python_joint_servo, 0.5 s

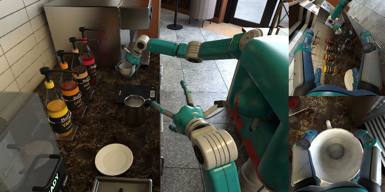R joints 37 51 -7 53 -137 66 -34, 587 -628 48, 46 -19 -87, -84 -40 -37, 112, tips 0 -63 124, 63 0 124, 0 63 124, -63 0 124. L joints 24 10 -16 138 59 -78 66, 344 9 278, 27 -93 -24, -95 -21 -24, 126, tips 0 73 123, 73 0 123, 0 -73 123, -73 0 123. Torso joints 638. Camera 414 496 673, 5 -80 -59, -100 -6 0
right.servo_j([0.640, 0.883, -0.119, 0.923, -2.394, 1.151, -0.593])
right.gripper.move(0.112)
right.move_thumb(0.000, -0.063, 0.124)
right.move_index(0.063, 0.000, 0.124)
right.move_middle(0.000, 0.063, 0.124)
right.move_ring(-0.063, 0.000, 0.124)
left.servo_j([0.413, 0.178, -0.272, 2.415, 1.030, -1.365, 1.150])
left.gripper.move(0.126)
left.move_thumb(0.000, 0.073, 0.123)
left.move_index(0.073, 0.000, 0.123)
left.move_middle(0.000, -0.073, 0.123)
left.move_ring(-0.073, 0.000, 0.123)
torso.move(0.638)

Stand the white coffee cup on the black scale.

right.gripper.move(0.100)
right.move_thumb(0.000, -0.062, 0.123)
right.move_index(0.053, 0.000, 0.123)
right.move_middle(0.000, 0.053, 0.123)
right.move_ring(-0.053, 0.000, 0.123)
left.servo_j([0.413, 0.178, -0.271, 2.415, 1.031, -1.365, 1.150])
